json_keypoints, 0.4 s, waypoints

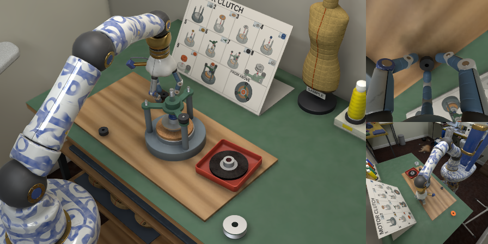R 623 156 828, 0 1 -100, 97 26 0, 38, tips 0 -27 147, 24 13 146, -23 14 147. Base. Camera -227 -881 1872, 50 56 -66, 71 -70 -5
{"arm": {"points": [623.7, 154.8, 948.2, 595.3, 148.0, 828.2, 651.5, 163.2, 828.2], "thumb": [0.0, -27.3, 146.8], "index": [23.7, 13.0, 146.4], "middle": [-23.0, 14.1, 146.8]}, "base": [0.0, 0.0, 0.000]}

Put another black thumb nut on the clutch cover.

{"arm": {"points": [623.7, 154.8, 948.2, 601.7, 149.8, 828.3, 645.1, 161.6, 828.2], "thumb": [0.0, -18.6, 146.8], "index": [18.3, 10.3, 146.4], "middle": [-16.6, 9.8, 146.8]}, "base": [-0.2, 0.0, 0.000]}
